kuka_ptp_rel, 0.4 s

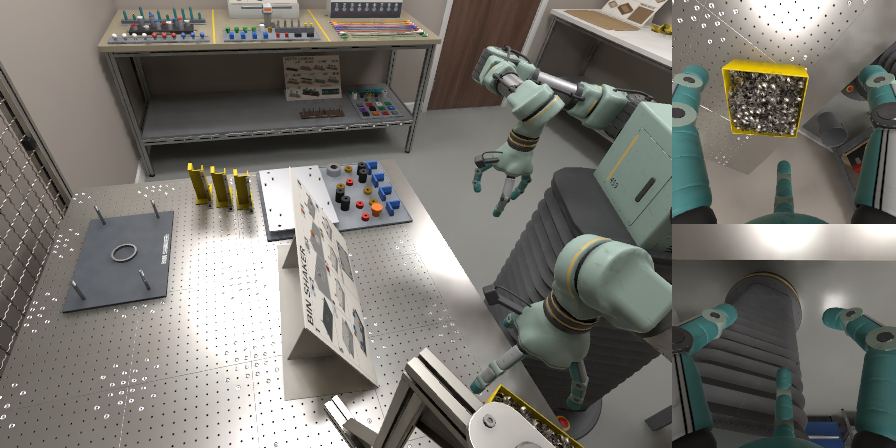R joints 100 16 -83 117 -116 115 -18, 367 -8 201, 0 0 -100, -13 -99 0, 88, tips 0 -57 147, 43 25 147, -43 25 147. L joints 88 74 -68 104 -141 142 -114, 413 451 214, 0 0 -100, 0 -100 0, 142, tips 0 82 147, 71 -41 147, -71 -41 147. Torso joints 325. Base. Camera 697 763 767, 6 -72 -69, -99 -14 6

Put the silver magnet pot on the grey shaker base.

R: PTP_REL {A1 0.94, A2 0.04, A3 -3.71, A4 0.59, A5 1.56, A6 -4.79, A7 -25.77}
R: GRIP(65.1)
R: SET_thumb({thumb_x 0.0, thumb_y 11.7, thumb_z 0.0})
R: SET_index({index_x -5.8, index_y -2.6, index_z 0.1})
R: SET_middle({middle_x 5.8, middle_y -2.6, middle_z 0.1})
L: PTP_REL {A1 0.10, A2 -0.01, A3 -0.04, A4 -0.01, A5 -0.03, A6 0.09, A7 -0.06}
